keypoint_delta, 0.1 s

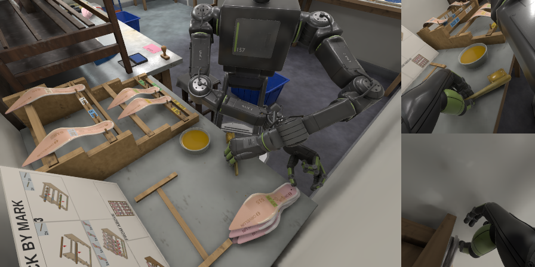R 309 556 286, -24 27 -93, 96 -9 -27, 40, tips 15 20 125, 24 74 125, 7 74 125, -10 40 66, -22 39 60. L 118 568 405, -9 98 18, 99 10 -4, 4, tips 15 -39 124, 21 -57 124, 4 -59 126, -12 -58 122, -28 -65 110. Base. Camera 1387, -1 75 67, 100 1 0

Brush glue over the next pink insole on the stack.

R500500500496501501504500499t503500500r500500500l501500500 L500500500495500500504501500t501483494i499509497m500501500r500501500l500500500 B500500500
